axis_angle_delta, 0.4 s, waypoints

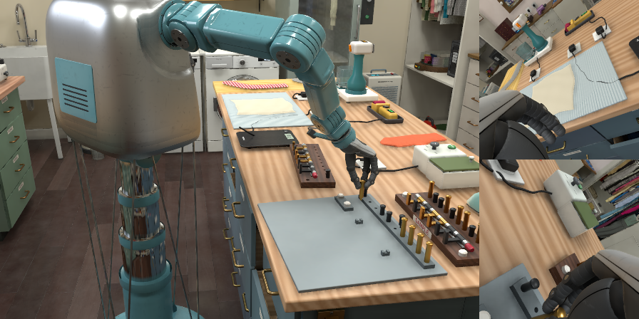R 315 -582 75, -9 -18 -98, 90 -44 0, 3, tips 15 37 124, 24 54 125, 6 56 125. L 481 320 223, 0 0 -100, -97 26 0, 60, tips 15 -9 125, 21 -84 126, 4 -85 125. Base. Camera -800 -1141 632, 69 62 -37, 67 -74 0

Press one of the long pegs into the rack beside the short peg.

right position: 2.7 4.6 3.7; rotation: -0.05 -0.20 -0.98 1.9; gripper: 0.0; thumb: 0.0 0.8 -0.2; index: -0.1 -0.4 -0.1; middle: 0.0 -0.4 -0.3
left position: 0.0 0.0 0.0; gripper: 6.0; thumb: 0.0 0.0 0.0; index: 0.0 0.0 0.0; middle: 0.0 0.0 0.0
base: 0.0 0.0 0.0
